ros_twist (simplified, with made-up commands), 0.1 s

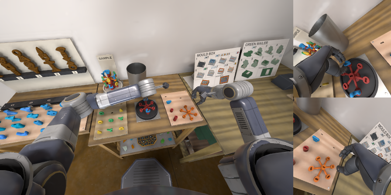R 452 -328 113, 0 0 -100, 99 13 0, 33, tips 14 23 125, 24 70 126, 7 71 125, -10 40 66, -22 39 60. L 507 -13 90, 0 0 -100, -98 -21 0, 20, tips 15 -29 125, 23 -64 125, 6 -64 125, -10 -40 63, -21 -39 59. Base. Head -3 52. Camera 109 -6 594, 62 -3 -79, -5 -100 0

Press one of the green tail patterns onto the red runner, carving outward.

right_twist: {linear: {x: 0.000, y: 0.000, z: 0.000}, angular: {x: 0.00, y: 0.00, z: 0.00}}
right_gripper: {position: 0.032}
right_thumb: {thumb_x: 0.000, thumb_y: 0.000, thumb_z: 0.000}
right_index: {index_x: 0.000, index_y: 0.000, index_z: 0.000}
right_middle: {middle_x: 0.000, middle_y: 0.000, middle_z: 0.000}
right_ring: {ring_x: 0.000, ring_y: 0.000, ring_z: 0.000}
right_little: {little_x: 0.000, little_y: 0.000, little_z: 0.000}
left_twist: {linear: {x: -0.125, y: 0.161, z: 0.019}, angular: {x: 0.00, y: -0.02, z: -0.09}}
left_gripper: {position: 0.020}
left_thumb: {thumb_x: 0.000, thumb_y: 0.000, thumb_z: 0.000}
left_index: {index_x: 0.000, index_y: 0.000, index_z: 0.000}
left_middle: {middle_x: 0.000, middle_y: 0.000, middle_z: 0.000}
left_ring: {ring_x: 0.000, ring_y: 0.000, ring_z: 0.000}
left_little: {little_x: 0.000, little_y: 0.000, little_z: 0.000}
cmd_vel: {linear: {x: 0.000, y: 0.000}, angular: {z: 0.00}}
head: {pan: 0.00, tilt: 0.00}
